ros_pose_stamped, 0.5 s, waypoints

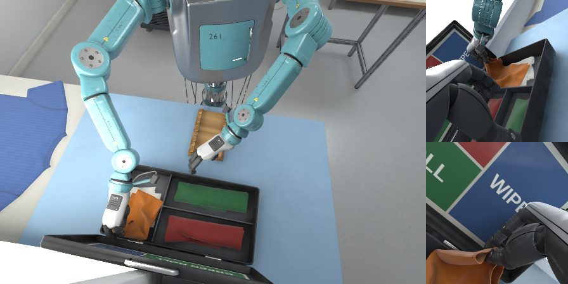R 689 -445 975, 40 -18 -90, 82 -38 44, 0, tips 14 39 125, 22 50 126, 5 51 126. L 530 -164 1005, 9 -22 -97, -38 89 -24, 70, tips 15 -5 124, 21 -89 125, 4 -89 126. Base. Camera 802 -209 1683, -45 12 -89, 20 98 3
right_pose: {position: {x: 0.6885, y: -0.4446, z: 0.9745}, orientation: {x: 0.821, y: 0.525, z: 0.122, w: 0.189}}
right_gripper: {position: 0.0000}
right_thumb: {thumb_x: 0.0137, thumb_y: 0.0385, thumb_z: 0.1252}
right_index: {index_x: 0.0224, index_y: 0.0501, index_z: 0.1256}
right_middle: {middle_x: 0.0052, middle_y: 0.0509, middle_z: 0.1262}
left_pose: {position: {x: 0.5301, y: -0.1638, z: 1.0045}, orientation: {x: -0.201, y: 0.972, z: -0.120, w: 0.023}}
left_gripper: {position: 0.0696}
left_thumb: {thumb_x: 0.0149, thumb_y: -0.0046, thumb_z: 0.1242}
left_index: {index_x: 0.0214, index_y: -0.0892, index_z: 0.1255}
left_middle: {middle_x: 0.0043, middle_y: -0.0892, middle_z: 0.1255}
base: {forward: 0.0000, left: 0.0000, turn_left: 0.000}

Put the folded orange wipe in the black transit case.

right_pose: {position: {x: 0.6221, y: -0.4109, z: 0.9340}, orientation: {x: 0.835, y: 0.501, z: 0.117, w: 0.195}}
right_thumb: {thumb_x: 0.0178, thumb_y: 0.0623, thumb_z: 0.1157}
right_index: {index_x: 0.0197, index_y: 0.0367, index_z: 0.1194}
right_middle: {middle_x: 0.0051, middle_y: 0.0417, middle_z: 0.1215}
left_pose: {position: {x: 0.5300, y: -0.1639, z: 1.0046}, orientation: {x: -0.201, y: 0.972, z: -0.120, w: 0.023}}
left_gripper: {position: 0.0695}
left_thumb: {thumb_x: 0.0149, thumb_y: -0.0049, thumb_z: 0.1242}
left_index: {index_x: 0.0214, index_y: -0.0894, index_z: 0.1255}
left_middle: {middle_x: 0.0043, middle_y: -0.0894, middle_z: 0.1255}
base: {forward: -0.0001, left: -0.0002, turn_left: 0.000}
